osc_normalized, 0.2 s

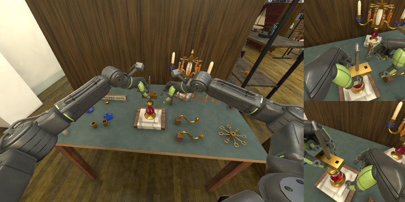R 541 -245 181, 14 53 -84, 97 -24 1, 34, tips 15 13 124, 16 80 126, 6 43 74, -10 40 66, -21 39 59. L 563 -171 208, -21 -51 -83, -92 39 0, 14, tips 15 -25 124, 15 -64 125, 7 -45 62, -10 -42 56, -22 -41 51. Base. Head -19 41. Camera 104 -30 573, 72 -25 -65, -33 -95 0

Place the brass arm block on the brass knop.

[0.000, 0.000, 0.000, 0.000, 0.000, 0.000, 0.29, 0.000, 0.000, 0.000, 0.000, 0.000, 0.000, 0.000, 0.000, 0.000, 0.000, 0.000, 0.000, 0.000, 0.000, 0.000, -0.004, 0.003, -0.135, 0.000, 0.000, 0.000, 0.99, 0.000, 0.000, 0.000, 0.000, 0.000, 0.000, 0.000, 0.000, 0.000, 0.000, 0.000, 0.000, 0.000, 0.000, 0.000, 0.000, 0.000, 0.000, 0.000, 0.000]
